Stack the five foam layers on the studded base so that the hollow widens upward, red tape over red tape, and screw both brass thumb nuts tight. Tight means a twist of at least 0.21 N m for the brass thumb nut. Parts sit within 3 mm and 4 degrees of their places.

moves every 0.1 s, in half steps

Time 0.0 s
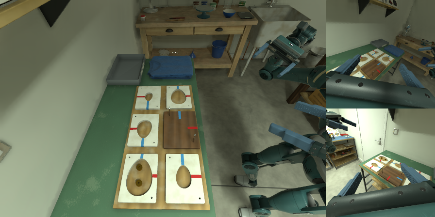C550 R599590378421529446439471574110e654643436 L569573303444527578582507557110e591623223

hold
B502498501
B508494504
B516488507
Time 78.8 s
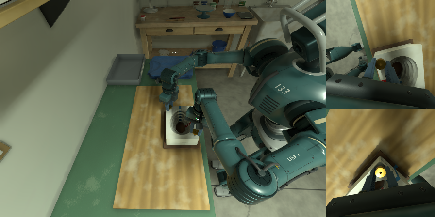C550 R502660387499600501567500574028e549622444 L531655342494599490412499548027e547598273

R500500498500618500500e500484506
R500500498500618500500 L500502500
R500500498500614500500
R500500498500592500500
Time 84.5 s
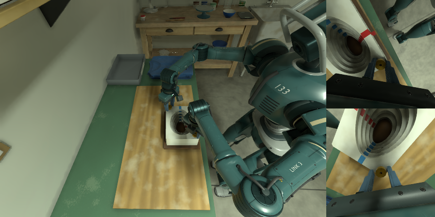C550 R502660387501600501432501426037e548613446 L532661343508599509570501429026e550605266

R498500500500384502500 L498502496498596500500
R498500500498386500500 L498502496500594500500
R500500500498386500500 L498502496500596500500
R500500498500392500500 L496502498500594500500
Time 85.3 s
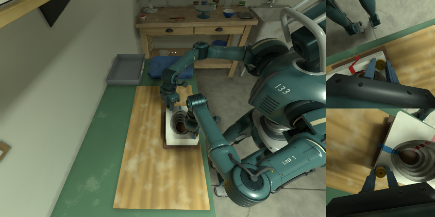C550 R502660387499600501556501417028e548612446 L532661342509599492436500424026e547604273

R500500498498498500500 L496502500500572500500
L496502500500552500514
R500500498500500500500 L498502502500528500511
R500500498500500500490
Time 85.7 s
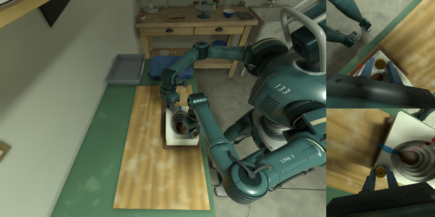C550 R502660387499600501556501417028e548611447 L532661342506599490415500448037e546604275

L500500500
hold
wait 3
R500500500500530500500 L500500500500470502500
R500500500500564500500 L500500500500436502500
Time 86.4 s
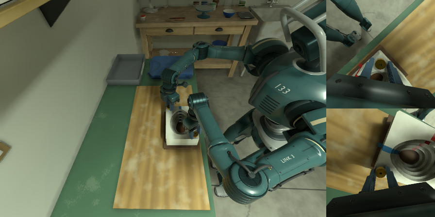C550 R502660387499600501549501413028e548612447 L532661342506599490419499441037e546604275

R498500500500590500500 L500500500502410502500
R498500500500606500500e500502500 L500500500502394502500e507496484
R498500500500614500500 L500500500500388502500
R498500500500614500500 L500500500498386502500
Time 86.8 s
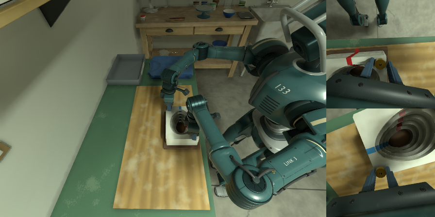C550 R502661387499600501479500402028e548612446 L532661342509600497479499402037e547604272

R498500500500616500500 L500500500498384502500
R498500502500616500500 L500500500498386504500
R500500502500614500500 L500500500498388504500
R500500502500614500500 L500500502498386502500e506492488
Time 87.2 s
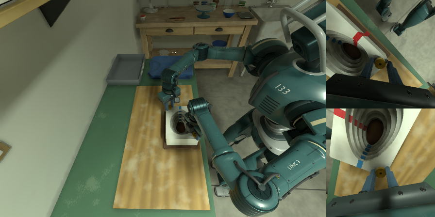C550 R502661387499600500413499451028e548613446 L532661342507600504559499419037e549604268

R500500502500614500500e500512498 L500500502498386502500
R500500502500614500500 L500500500498386502500
R500500502500614500500 L500500500496386502500e502492498
R500500502500614500500 L498498500496386500500
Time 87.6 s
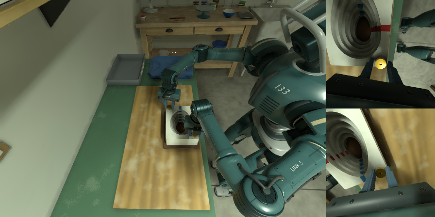C550 R502661387499600500403499522028e548615446 L532661342502600506598499480037e550603267

R502500502500616500500 L500500502496386500500
R502500502500614500500 L500500500498386500500
R502500502500614500500 L500500500498386500500e498490506
R502500500500614500500 L500500500498384498500
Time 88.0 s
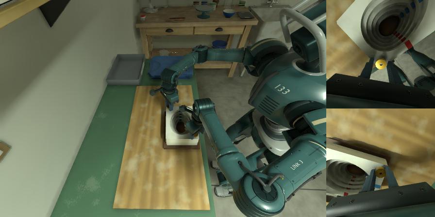C550 R502661387499600500461499592028e549617446 L531661342498600504574499568037e550601267

R502500500500614500500 L500498500498386498500
R502500500500614500500 L500500500498386498500
R502498498500614500500 L500498500498386498500
R500498498500614500500 L502500500498386498500e498488506
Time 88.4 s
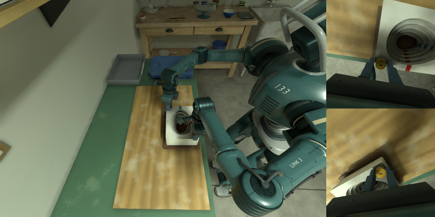C550 R502661387499600501543500590028e549618446 L531661343497600501499499600037e549600269

R500498498500616500500 L502500500500384498500
R500498498498614500500 L500500500500386498500
R500498498498614500500 L498498500500386498500
R500498496498612500500 L500500500500390498500
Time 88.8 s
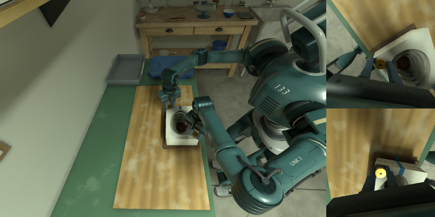C550 R502661387499600501596501528028e549621445 L531661343499600500425499566037e549599269

R500498496500590500500 L500500500500410500500
R500498498500560500515 L500500498500438500484
R500498498500532500509 L500500498500468500500
hold
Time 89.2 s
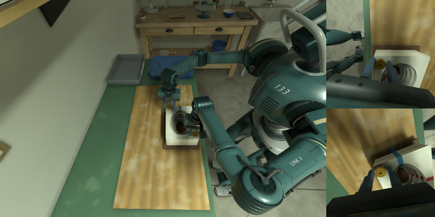C550 R502660387499600501598501480037e549622444 L531661342499600500403499523029e549599269

hold
L500500502500500500500
hold
L500500502502500500493
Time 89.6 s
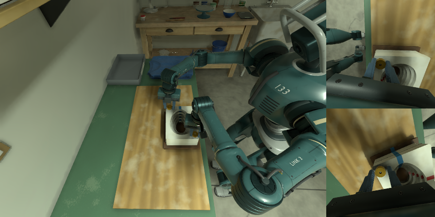C550 R502661387499600501598501479037e549622444 L531661342499600500402499522027e549599269

L500500500502500500504
hold
hold
hold
R500500500498470500500 L500500502500532500500
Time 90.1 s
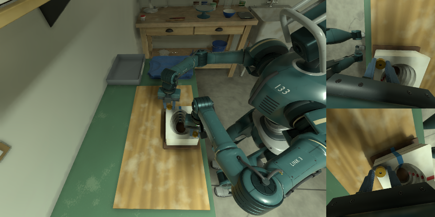C550 R502661387499600501598501480037e549622444 L531661342499600500402499522026e549599269

R500500500498438500500 L500500502500564500500
R500500500500410502500 L500500502500590500500e500498498
R500500500500394502500 L500500500500606500500
R500500500498388500500 L502500500500614500500
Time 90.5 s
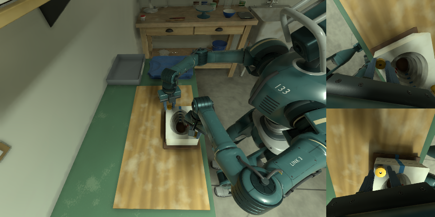C550 R502661387499600500596501529037e549620445 L531661342499600500425499566026e549599269

R500502500498388500500 L502500500500614500500
R500500500498386500500 L502500500500614500500
R502498500500384502500 L502500500500614500500e500500500
R502500500500386500500 L502500500500614500500
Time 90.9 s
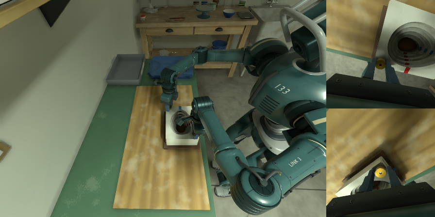C550 R502661387500600499543501590037e549618446 L531661343499600500499500600026e549600269

R502500500498386500500 L502500498500614500500
R500500500498386500500 L502500498500614500500
R500498500498386502500 L502500498500614500500
R500498498500386502500 L502500498500614500500e500498502
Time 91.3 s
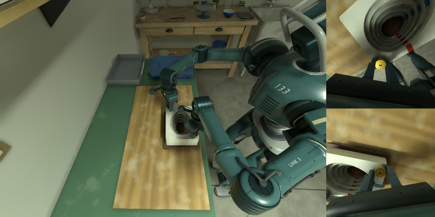C550 R502661387501600499452501587037e549616446 L531661343499600501580501559026e549601269

R500500500500386500500 L500500498500616500500
R500502500500386500500 L500500496500614500500
R500500500498386500500 L500500496500614500500
R500498500498386500500 L500500496498612500500
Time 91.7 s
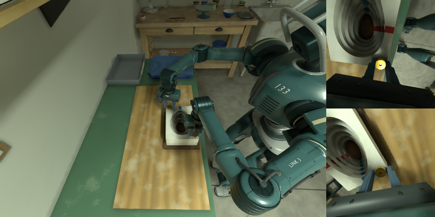C550 R502661387501600500403501522037e548615446 L531661343499600501598501480026e549602269

R500500500500386500500 L500500498498616500500
R500500500500386502500 L498500498500614500500e500494502
R500500498498386500500 L498500498500614500500
R500500500498386500500 L498500498500614500500
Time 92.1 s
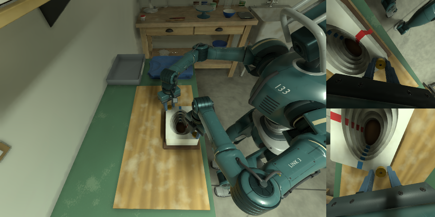C550 R502661387501600501419501441037e548613446 L532661343499600501549501413026e549602269

R500500500500388500500 L498500498500614502500
R500500500500386502500 L498500500500614502500
R500500500498384500500 L498500500500614500500
R500500500498386500500 L498500500500614500500
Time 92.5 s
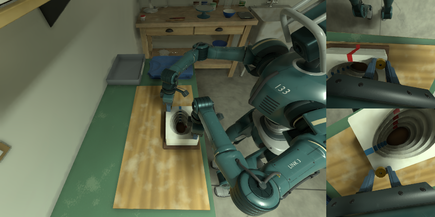C550 R502660387500600501490501401037e548612446 L532661342499600500468500405026e549603269

R500500500498390500500 L498500502500610500500e500498498
R500502500500410500500 L498500502500590500500
R498502500500438500485 L498500502500562500514
R498502500500468500500 L498500502500534500511
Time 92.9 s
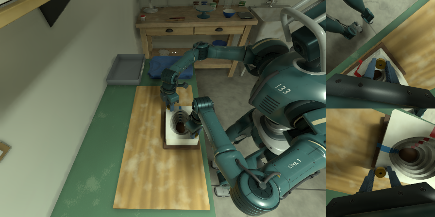C550 R502661387499600501552501415033e548612446 L531661342499600500417499444029e549603269

L500500502
R500500500500498502500
hold
hold
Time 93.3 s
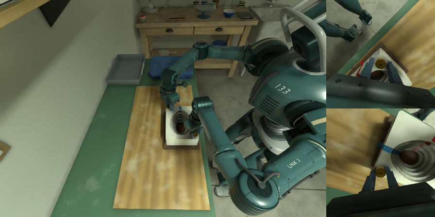C550 R502661387499600500556501417028e548612447 L531661343499600500415499448037e549603269

R500500500500532500490 L500500500500470500500
R500500500500564500500 L500500500500436500500
R500500500500590500500 L500500500498410502500
R500500500500604500500 L500500500498396502500e500490500
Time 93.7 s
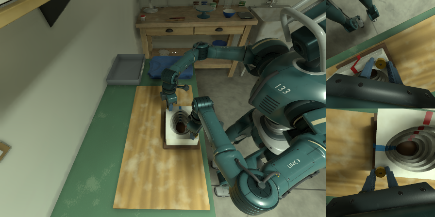C550 R502661387499600500519501402028e548612446 L531661342499600500442499419037e549603269

R500500500500612500500 L500500500500388500500
R500500502500614500500 L500500500500386500500
R500500502500616500500 L500500498498384500500
R500500502500614500500 L500500500498386500500
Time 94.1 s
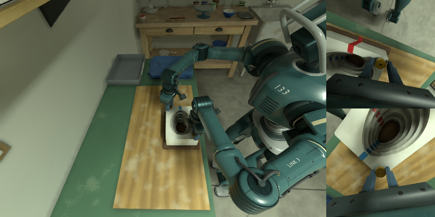C550 R502661387499600501440500420028e548613446 L531661342499600499521499402037e548602270

R500500502500614500500 L500500500500386500500
R500500502500616500500 L500500500500386500500e500492502
R500500502500614500500 L500500500500386500500
R500500502500614500500 L500500502498386502500
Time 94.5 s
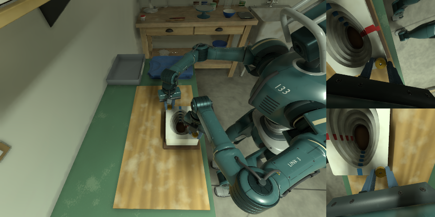C550 R502661387499600501402499481028e548614446 L531661342501600499581499441037e548601270

R500500502500616500500 L500500500498386500500
R500500502500616500500e502514500 L500500500500386500500
R500498502500614500500 L500500500500384500500
R500498502500612500500 L500500500498386500500
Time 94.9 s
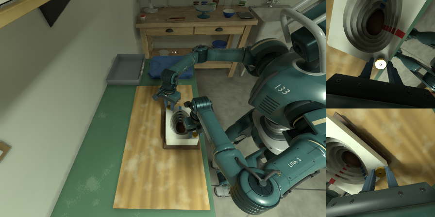C550 R502661387499600501420499561028e548616446 L531661342501600500598499521037e549601269

R500498500500614500500 L500498502498386502500e500488502
R500498500500616500500 L502500502498386502500
R500498500500614500500 L502500500500386500500
R500498500500614500500 L500500498500386500500
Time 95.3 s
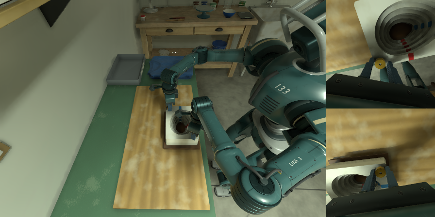C550 R502661387499600501502499600028e548618445 L531661343501600501540499592037e549600269

R500498500500614500500 L500500500498386500500
R500498500500614500500 L500500502498386500500
R500498500500614500500 L500500500498386500500e500492502
R500498500500614500500 L500500500500386502500
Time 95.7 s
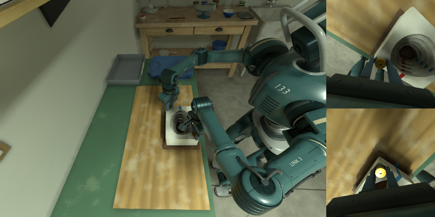C550 R502661387499600500576500565028e549620445 L531661342500600501458499591037e549599269

R500498500500616500500 L500500500500386502500
R500498500500610500500e502518494 L500500500498390500500
R500498500500588500500 L500500500498410500500
R500498500500562500515 L500500500500438500484
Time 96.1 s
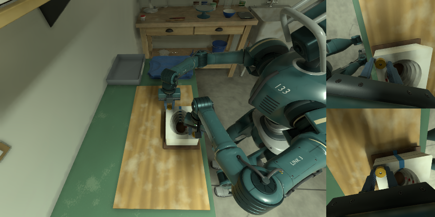C550 R502661387499600500600501494028e549623444 L531661343499600500407499536037e549598269

R500498500500534500509 L502500500500468500500
hold
L500500500
hold
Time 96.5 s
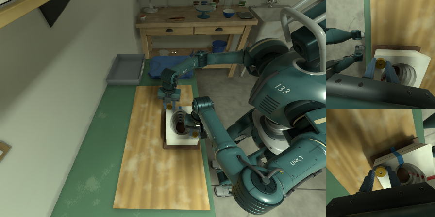C550 R502661387499600500598501479037e549623444 L531661343499600500402499522027e549598269

L500500500500500500492
hold
L500500500500500500504
hold
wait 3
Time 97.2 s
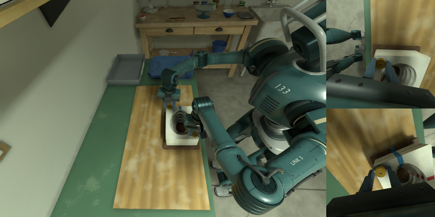C550 R502661387499600500598501479037e549623444 L531661343499600500402499522026e549598269

R500500500500470500500 L500500500500532500500
R500500500500436502500 L500500500500564500500
R500500500500410502500 L500500500500588500500e500496502
R500500500500396500500 L500500500500604500500
